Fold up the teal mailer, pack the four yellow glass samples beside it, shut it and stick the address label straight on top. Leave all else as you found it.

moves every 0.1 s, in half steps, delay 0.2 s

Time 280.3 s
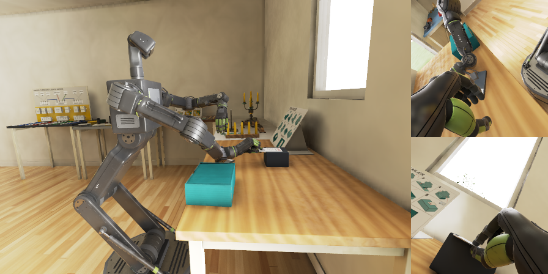C510 R571570522589542517543410501000t515538624i517551625m506543570r490540561l479540556e488533456 L521552574500600500517500599031t515476624i521430625m504430625r487429621l473427609e469512640

R501456498
R504456498m500501498r500501499l500501498
R508458495e512474496
R512452496m500501498r499501499
R516432496500502500500
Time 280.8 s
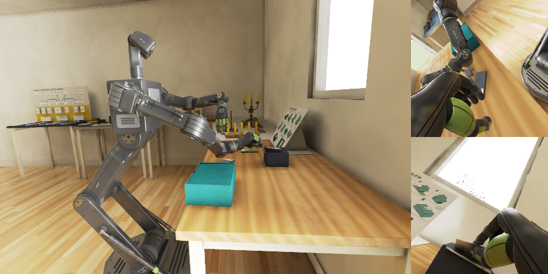C510 R572561522589543517543410501000t515538624i517549625m506544566r490541559l478541553e490527452 L521552574500600500517500599031t515476624i521430625m504430625r487429621l473427609e469512641

R518416494
R509440496e509464489
R501478498
R498496499
hold
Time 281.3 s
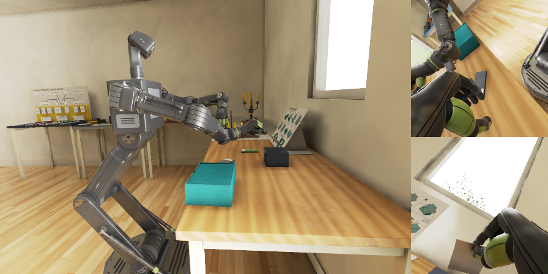C510 R576546522589543516543410501000t515538624i517549625m506545564r490542558l478541552e493518449 L521552574500600500517500599031t515476624i521430625m504430625r487429621l473427609e469512640

R492496493
R469484470500496500500
R445470444503492499500
R432466431503490499500e476468408
R431466433503488499500
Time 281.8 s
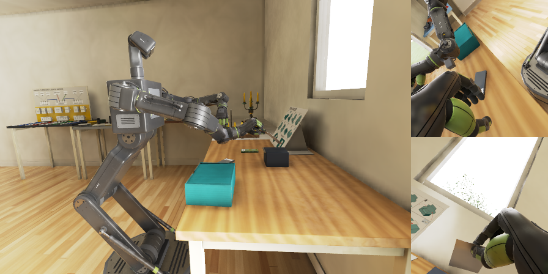C510 R572544518589543518543410502000t515538624i517549625m506545564r490542558l478541552e490516439 L521552574500600500517500599031t515476624i521430625m504430625r487429621l473427609e469512640

R430470434504488500500
R427480435504488500500
R427500439503488499500e449490425
R426518441504488500500e448496436 Le502494501
R429538448504490500500e448508443
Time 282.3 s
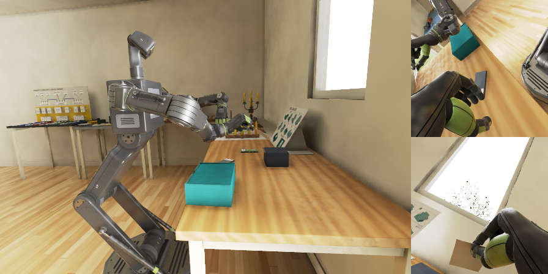C510 R552537500586542529542409504000t515538624i517549625m506545564r490542558l478541552e479510415 L521552574500600500517500599031t515476624i521430625m504430625r487429621l473427609e469512641

R435548456503490499500
R459532475
R486510492502498501500
hold
hold
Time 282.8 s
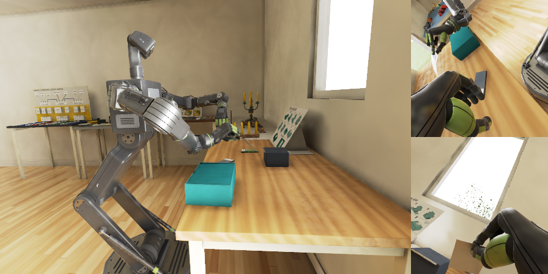C510 R537546490584541536542409505000t515538624i517549625m506545564r490542558l478541552e469513406 L521552573500600500517500599031t515476624i521430625m504430625r487429621l473427609e469511641

B500500499
B500500491
R497498498 B500499475
B500498459
B500497446
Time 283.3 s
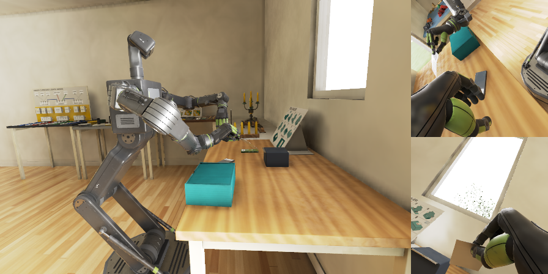C510 R537546487584541534542410504000t515538624i517549625m506545564r490542558l478541552e465513404 L522552572500600500519500598031t515476624i521430625m504430625r487429621l473427609e473511639

B500497438
B501497436
B501498438
B500498445
B500498459
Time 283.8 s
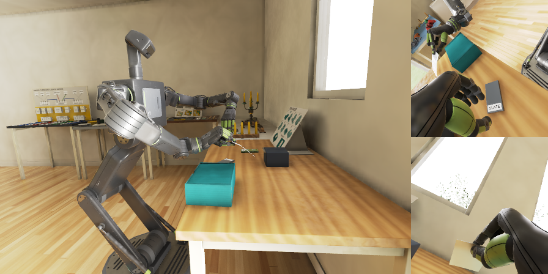C510 R527546459590541515542410495000t515538624i517549625m506545564r490542558l478541552e437513394 L531552545500600500540500592031t515476624i521430625m504430625r487429621l473427609e498511620

B500499475
B500500491
Rt502507498i501497499r500501499
hold
hold
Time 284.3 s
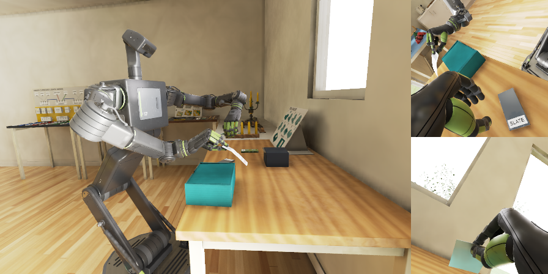C510 R519546447591541505541409490000t515538624i517549625m506545564r490542558l478541552e426513392 L533552531500600500550500587031t515476624i521430625m504430625r487429621l473427609e506511612

hold
R487456494500498500500 L499500460500494500500t500498500i500501500m500501500r500502500l500502500
R473416491501496498500e454454475 L499504420500488500500t500488500i500511500m500511500r500512500l500512500
R455414482503494499500e435446472 L499506406500486500500
R442438479503494499500 L498504407501486498500t500490500i500510500m500511500r500507500l500508500
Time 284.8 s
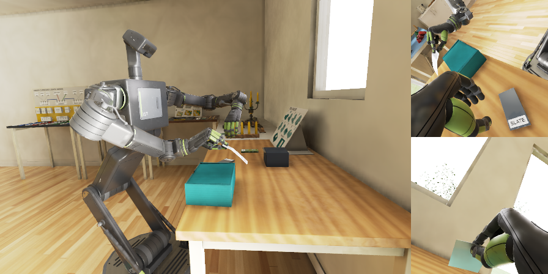C510 R518539446591541506541409491000t516538624i518549625m506544564r490542557l478541552e421508389 L533553526500600500547500588030t515475624i521431625m504430625r487431621l473429609e510513607

R436488478501494498500 L498504407499486497500t500493498i500503499m500501500r500504500l500504500
R438540479501492498500 L499506408498484499500t500498500i500502500m500503500
R453576485503492499500 L499506408500484500500t501493498i500504499
R468586490503494499500 L500506407498486499500t500501501i500501501e524506426
R483570497e499536506 L502506408498486499500t501493498i500504499m500502499e521502426
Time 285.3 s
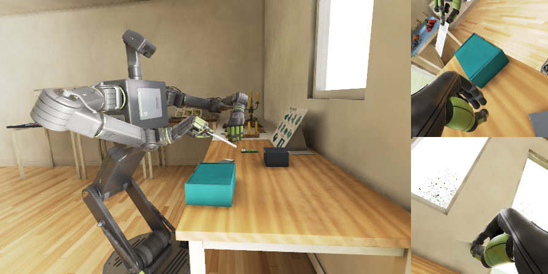C510 R503536441591540512541409492000t516538624i518549625m506545564r490542557l478541552e404507386 L533555500499600501534500594006t515462624i521442625m504441625r487442622l473440609e518517588

R495544501 L502506412498486499500t499504501i500499500m500500501e516502428
R499532502 L500504411499486497500i500499500
R496528502 L499504417499486497500m500499501
R491526504 L498502450498492499500
R486520503
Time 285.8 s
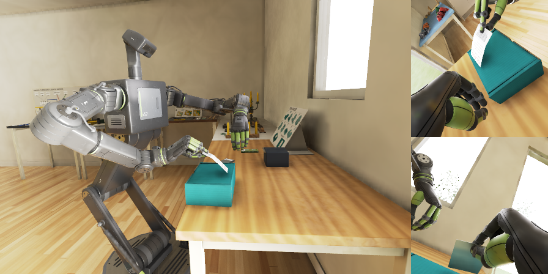C510 R500552440591540515541409492000t516538624i518549625m506545564r490542557l478541552e405514387 L533557474500600501521499598004t515462624i521444625m504443626r487442622l473441609e522518567

R485518505
R484518507 L500498504
R484524507e491520504
R485530505
R486532503
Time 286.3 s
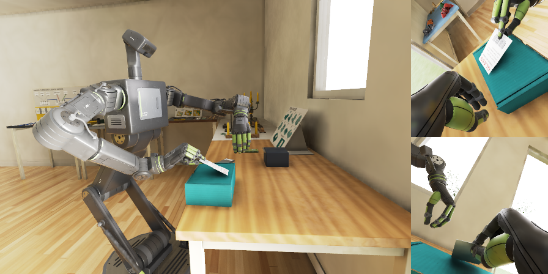C510 R496558441590540514541409492000t516538624i518549625m506545564r490542557l478541552e404518388 L533557470500600500519500598006t515463624i521443625m504443626r487442622l473441609e522518566

R491526504
R493514503
hold
hold
R499498502
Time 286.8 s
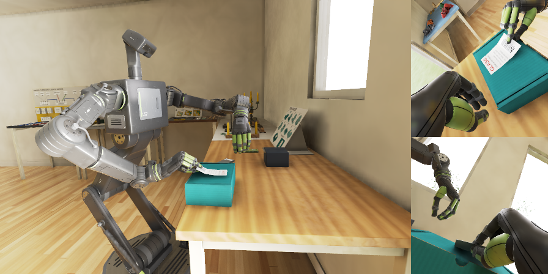C510 R494565441591540514541409492000t516538624i518549625m506545564r490542557l478541552e404522389 L533557470500600500519500598006t515463624i521443625m504443626r487442622l473441609e522518566

hold
hold
R501498503 L500498504
hold
hold
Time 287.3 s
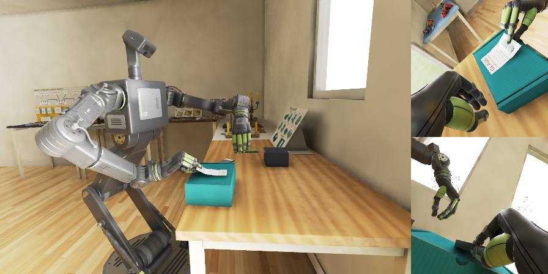C510 R494565441590540514541409492000t516538624i518549625m506545564r490542557l478541552e405522389 L533557470500600500519500598006t515463624i521443625m504443626r487442622l473441609e522518566

L499498502
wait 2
R502498501505504499500
R503498499511508497500
R503500499514510497500
R503500499512510496500
R502498501507506497500
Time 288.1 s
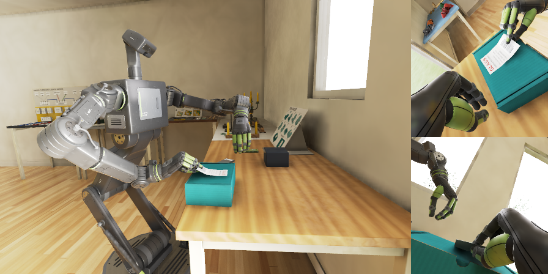C510 R495565441592538513540410485000t516538624i518549625m506545564r490542557l478541552e406524390 L533557470500600500519500598006t515463624i521443625m504443626r487442622l473441609e522518566

hold
hold
hold
L478498466
L460496431
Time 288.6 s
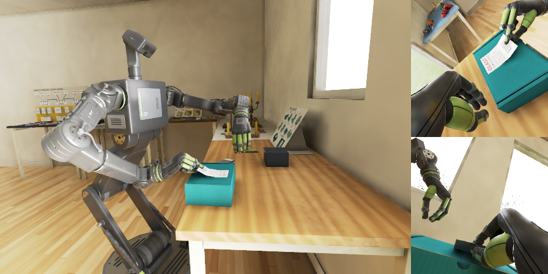C510 R495565441593536511538410479000t516539624i518549625m506545564r490542557l478541552e406526391 L533557470500600500519500598006t515463624i521443625m504443626r487442622l473441609e522518566

L450496416
L450496416e493494423
R499498502 L451500419e489492421
L452506424e483500427
L454532442e481514442
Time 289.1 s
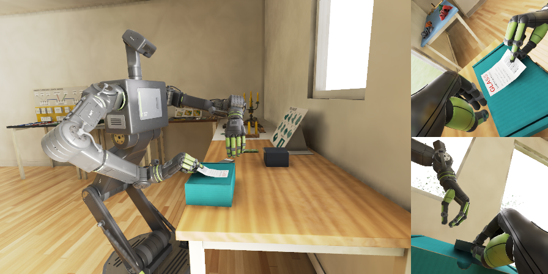C510 R495565441593536512538410479000t516539624i518550625m506545564r490542557l478541552e407526391 L522557451500600501519500598006t515463624i521443625m504443626r487442622l473441609e520517546

L461554460
L476550481
L492530498
L500514504
hold
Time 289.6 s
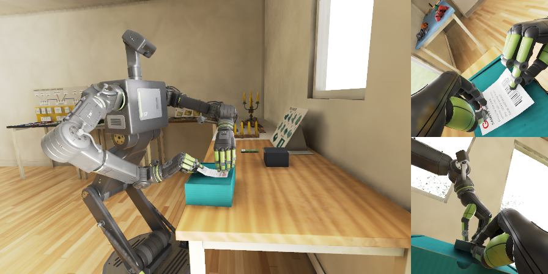C510 R495565441593536512538410479000t516539624i518550625m506545564r490542557l478541552e406526391 L513568438500600500519500598006t515463624i521443625m504443626r487442622l473441609e516522537

hold
L501510503
L501516503
Lm500499500
Lt500499500
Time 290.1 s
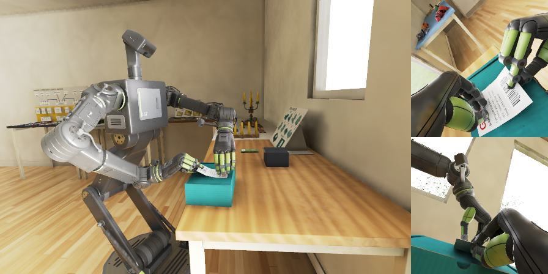C510 R495565441593536511538410479000t516539624i518550625m506545564r490542557l478541552e406526391 L513568438500600499519500598006t515464624i521443625m504444625r487442622l473441609e516522537

Rt503507498 L501512505
L499506506
L491506506
L481506507
L476506509t502500501
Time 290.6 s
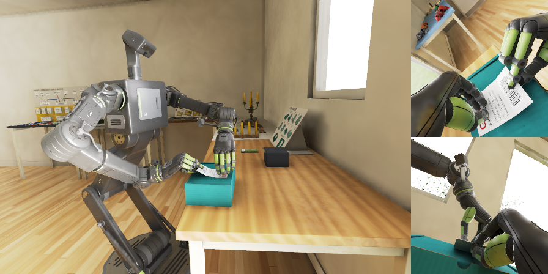C510 R495565441593536512538410479000t516539624i518550625m506545564r490542557l478541552e406526391 L513568438500600500519500598005t515463624i521443625m504443625r487442622l473441609e516522537

L475506511
L475506511
L476508509t504501501i500498501
R499498502500500500500 L481512507t505502501
L490518505
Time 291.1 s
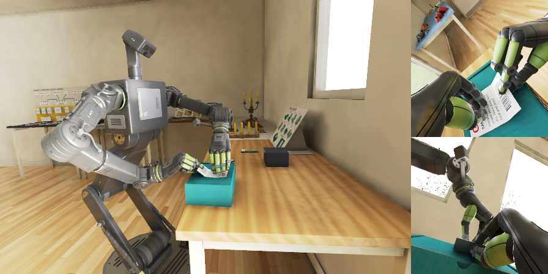C510 R495565441592536512538410479000t516538624i518550625m506545564r490542557l478541552e406526391 L508568439501600500519500598003t512461624i521444625m504443625r487442622l473441609e516523538

L492518505t506503501
Lt507503501i500501500
Lt508503501
Lt509504501
Rt501506498i500498499
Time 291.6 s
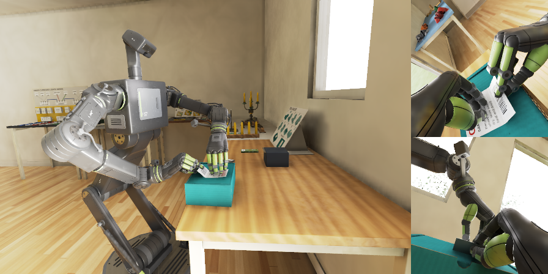C510 R495566441592536512538410479000t516537624i518550625m506545564r490542557l478541552e407526391 L507568439501600499519500598004t512462624i521443626m504443625r487442622l473441609e516523538

Rt500502500i500499500 L493518508t510503500
Rt500499500i500501500
Rt501497500i500504501 Lt508503501
Rt500496499i499506501
Rt500490499i498519500m500499504r500499504l500499503 Lt498499499i500501499
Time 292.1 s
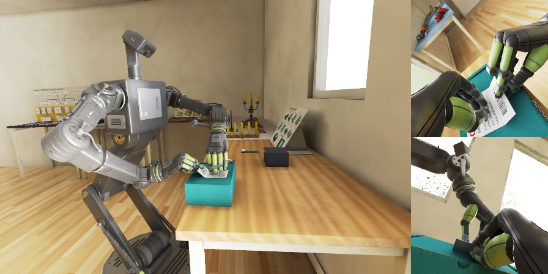C510 R495565441593536512538410479000t516534625i518548625m506545564r490542557l478541552e406526391 L506569439501600499519501598005t520464624i521445625m504443625r487442622l473441609e516524538

Rt500490499i498516500m500500506 Lt497493498i500504499m500502500
Rt500490499i499510499m500500506 Lt497489496i500505498m500503499
Rt500491500m500500502r500500502l501498503 Lt498486495i500506498m500503499
R496504502t500491501m500500502r500500502l501498503
Ri499499500m500500502r500500502 Lt500492497i500503499
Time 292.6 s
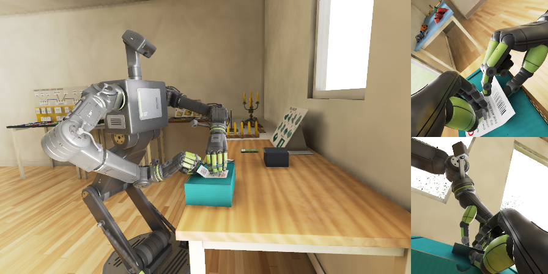C510 R496564441593536512537410479011t515528623i516564625m506544570r490541561l478539555e407526391 L506569439500600499519501598000t516458622i521448624m504446624r487442622l473441609e516524538

Rt499491501r500500502 Lt500494498i500502499
Rm500500502r500500502l500501501 Lt500495499
Rt500491501m500500502r500500502 Lt500496499i500501500m500499501
Rt500491501l500501501 Lt500497499
Rr500499501 Lt500498499i500501500
Rt500491501m500500501r500499501l501500501 Lt500499500
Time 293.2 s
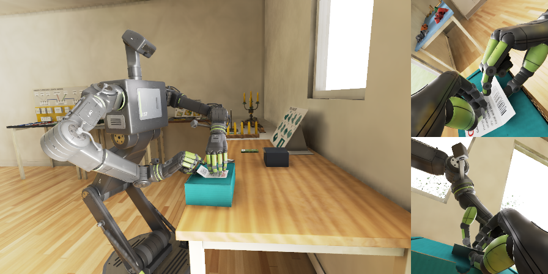C510 R495564441593536512538410479012t515527623i515563625m506544573r490541565l478539558e406525390 L506569439500600499519501598000t516457622i521447624m504447623r487442622l473441609e516524539

Li500499500
Rt500490501 Lt500499500m500498501
Lt499500500
Rt500490502
Li500501500m500499501
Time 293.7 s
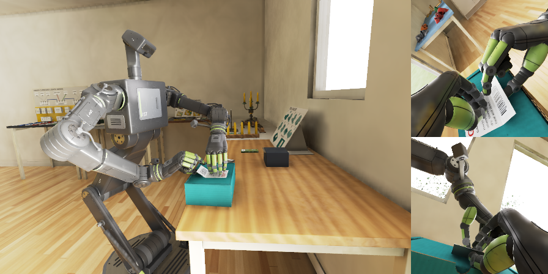C510 R495564441593536512538410479012t515526624i515563625m506544574r490540566l479539559e406525390 L506569439500600499519501598000t516457622i521447624m504446623r487442622l473441609e516524539

Rt500491501 Lt500498500
Rt500492501 Lt500497499i500502500
R498508503
R492506505 Lt500498500i500501500
R487504506 Lt500499500
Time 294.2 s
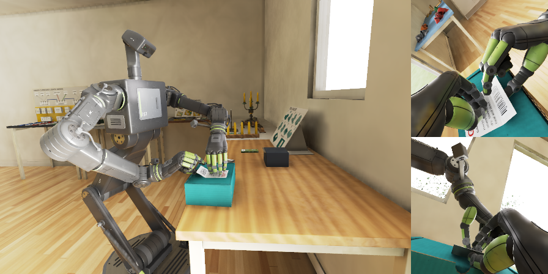C510 R495564441593536512538410479013t515526625i515563625m506544574r490540566l479539559e406525390 L506569439500600499519501598000t516457622i521447624m504447624r487442622l473441609e516524539

R482504506 Lt500501500i500499500m500498501
R477502507 Li500499501
R473502507t501494500 Lt499503501i500498501m500497501
R473502507 Lt499500500i500500501m500498501
R473502507 Lt499498500
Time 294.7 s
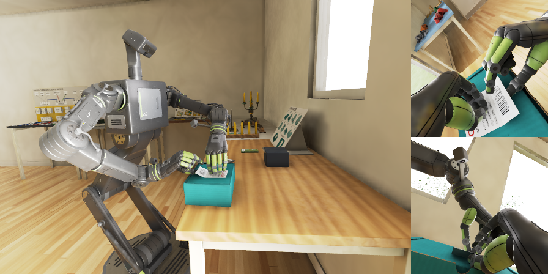C510 R493564441593536511537409480015t514523625i515563625m506544574r490540566l479539559e404525390 L505569439500600499519501598000t516459622i521447624m504446624r487442622l473441609e516524539

R479502504
Rt500495500
Lt499500500i500499500
Rt499496500 Lt499501500i500498500
Rt499497500 Lt499502501m500498501
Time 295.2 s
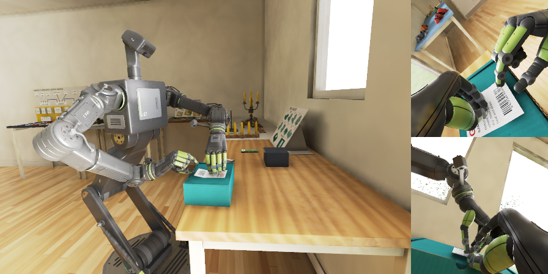C510 R489564442593536512538410479015t516523625i515563625m506544574r490540566l479539559e402525390 L505569439500600499519501598000t516458623i521447624m504446624r487442622l473441609e516524538

Lt499503501i500498501
Lt499500500i500499500m500499501
Rt499497500 Lt499499500i499500500
Lt499500500
Rt498498500 Lt499498500i500501500
Rt498498501
Lt499499500
Lt499500500i501500500
Lt499502500i500499500
R496494502t498498500 L503512507t499503501
R492486502 L503506507t499504501i500498501m500498501
R473480507t499500500e483484494 L501504505t499500500i500500501m500499501
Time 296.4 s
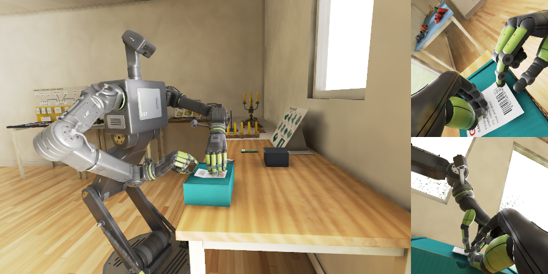C510 R488564442593536512538410479013t515525625i515563625m506544574r490540566l479539559e402525390 L506569439500600499519501598000t516458623i521446624m504446624r487442622l473441609e516524538

R441476513t501505500e464482494 L499502506t499499500i500501500
R430470507t501491500i500514500e440478494 L490502508
R441462493t501478499i500526500e428470496 L478502510t499505502i500497501m500498501
R456456480501498498500i500525500 L468502511i500496501m499497501
R462458475500498496500 L465502512t500506502
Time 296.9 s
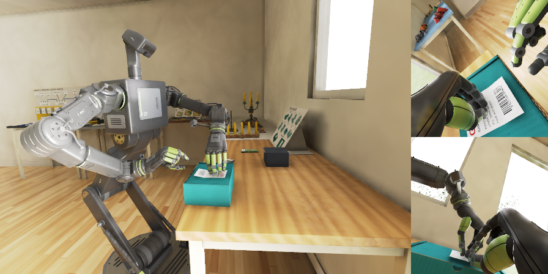C510 R476558443592537511538410480021t515521625i515570625m506544574r490540566l479539559e389519389 L504569440500600500519500598000t515458623i521446624m504445624r487442622l473441609e516524539

R472466481500498496500t500495500 L473506510t501505501
R487484494 L486510508
R497496501
L494506506t504504501m501500500
L489504507m501501500
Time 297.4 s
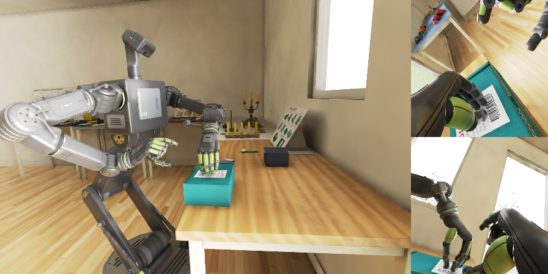C510 R469550438593535513537409480050t515503624i515590625m506544574r490540566l479539559e379512389 L499569441501600499519501598005t512462624i521443625m503443625r487442622l473441609e516524540

L479504508t505504501
L473504510
L470504510
L476508509i500501500
L487510506t503501501e500500500
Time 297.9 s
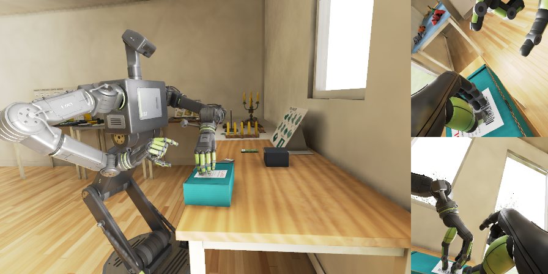C510 R469551438593535513537409480050t515503624i515590625m506544574r490540566l479539559e379512389 L494569442501600500519500598007t515465624i521442625m504443625r487442622l473441609e516525540

L492512505t503500501
hold
L496506507t505514500i500487500m500487500r500488500l501490500
L497494505t505525499i500479500m500482500r501480500l499483501
L497488505t505528499
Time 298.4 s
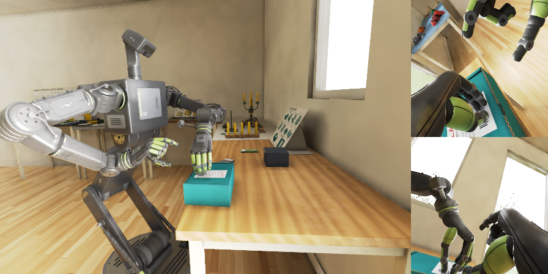C510 R469551438593535513537409480050t515503624i515590625m506544574r490540566l479539559e379512389 L492569442501600500519500598007t514465625i521443625m504443625r487442622l473440609e516524539

L498488503t500516499m500489500r500490500l500488500
L500494504500498500500t497501500
L501496503t496494500
hold
hold
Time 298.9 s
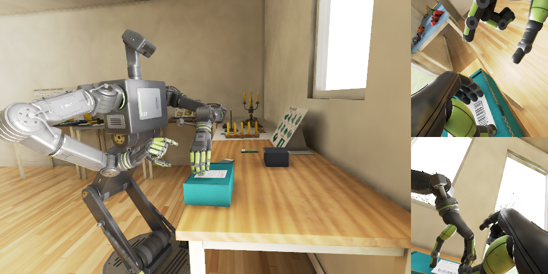C510 R469550438593535513537409480050t515503624i515590625m506544574r490540566l479539559e379512389 L492567442500600500518500598052t517489624i521423625m504423625r487422622l473420610e516524540

L499504502
L498514503
L498516503
L500508504
L515506502
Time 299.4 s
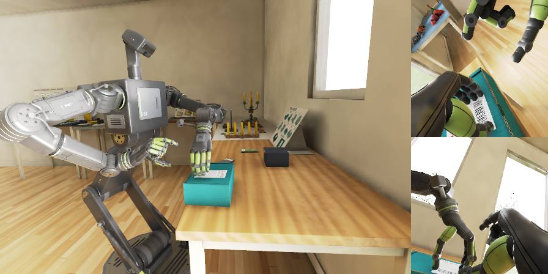C510 R469551438593535513537409480050t515503624i515590625m506544574r490540566l479539559e379512389 L492569442500600500518500598047t515485624i521423625m504423625r487422622l473420610e516525540

L540506496t500499501
L560506494m499499501
L565506493t498499500
L568506492m499499501
L568506492t496500500
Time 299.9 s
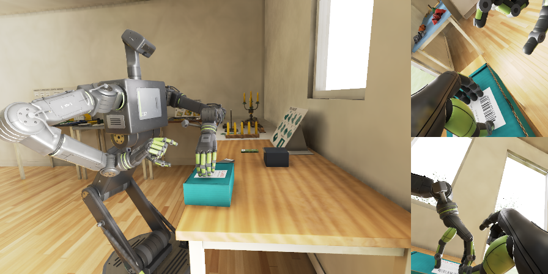C510 R468550438593535513537409480050t515503624i515590625m506544574r490540566l479539559e379512389 L500569441500600500518500598046t518484625i521422625m504423625r487422622l473420610e516524539

L551506496
L525506501
Lt497501500m499498501
hold
hold
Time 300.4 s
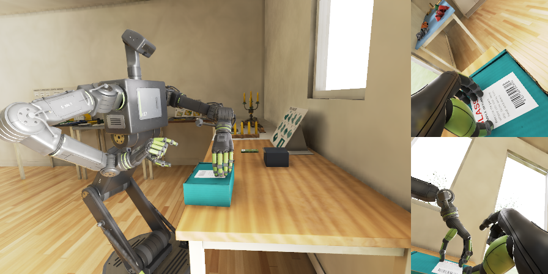C510 R469550438593535513537409480050t515503624i515590625m506544574r490540566l479539559e379512389 L511568438500600500518500598046t516483625i521422625m504423625r487422622l473420610e516523537

L504480505t497501500m500497502
L504452509t497507500i500494500m500491502r500494500l500494500
L498442538t500518500i500482500m501482500r500482500l500487498e520472533
L493450573t502517500r500482500l500487497e527476568
L492456591
L494456592m500497499l500495498
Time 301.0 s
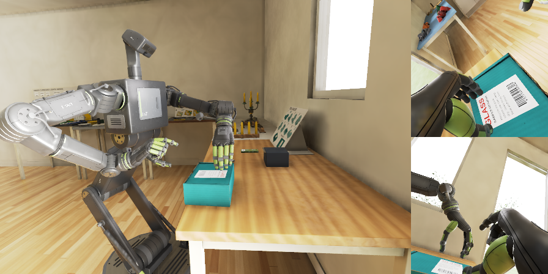C510 R469551438593535513537409479050t515503624i515590625m506544574r490540566l479539559e379512389 L512559444500600500518500598070t513495625i521411626m504410627r487411622l473410609e520518545

L493456589i500499500l499497499
L493458589
L493456589
L494460580
L495476551
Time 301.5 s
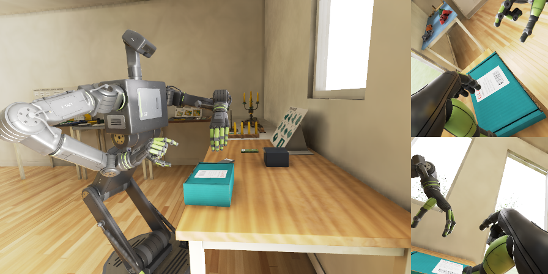C510 R469551438593535513537409480050t515503624i515590625m506544574r490540566l479539559e379512389 L511548468501600500518500598084t515502625i521404625m504404625r487403622l472403606e523514568

L499490518
hold
hold
hold
hold
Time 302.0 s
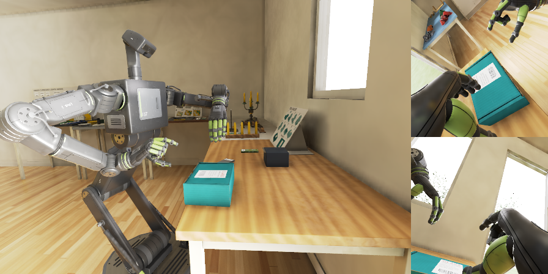C510 R469551438593535513537409480050t515503624i515590625m506544574r490540566l479539559e379512389 L510544477500600500518500598084t515502625i521404625m504404625r487403622l472403606e523512574

hold
hold
hold
hold
hold
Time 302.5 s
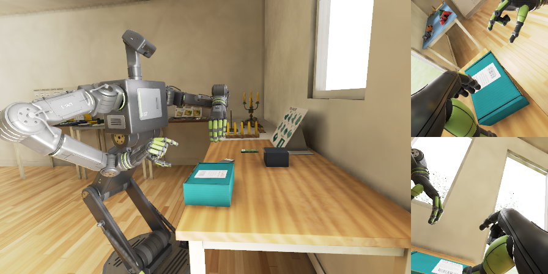C510 R469551438593535513537409480050t515503624i515590625m506544574r490540566l479539559e379512389 L510544477500600500518500598084t515502625i521404625m504404625r487403622l472403606e523512574

hold
hold
hold
hold
hold
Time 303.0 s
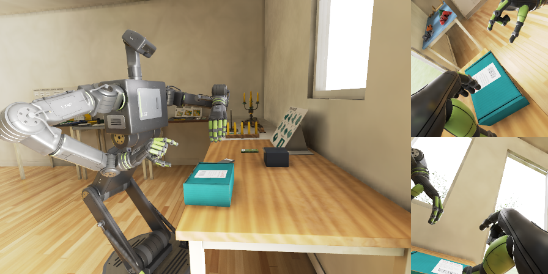C510 R469551438593535513537409480050t515503624i515590625m506544574r490540566l479539559e379512389 L510544477500600500518500598084t515502625i521404625m504404625r487403622l472403606e523512574

done
